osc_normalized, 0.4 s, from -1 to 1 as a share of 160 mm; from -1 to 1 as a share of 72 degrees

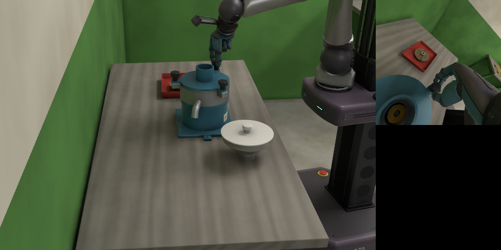R 512 -17 195, 1 0 -100, -11 -99 0, 22, tips 14 27 124, 25 64 126, 6 65 125, -10 43 56, -22 42 51. Base. Camera 996 1455 784, -22 -85 -48, -97 25 0

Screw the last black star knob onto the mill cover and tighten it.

[0.002, -0.001, 0.028, -0.001, 0.001, 0.008, 0.27, -0.069, -0.238, 0.074, 0.024, 0.150, 0.034, 0.007, 0.131, 0.038, 0.000, -0.004, 0.008, 0.000, 0.000, 0.000, 0.000, 0.000, 0.000]
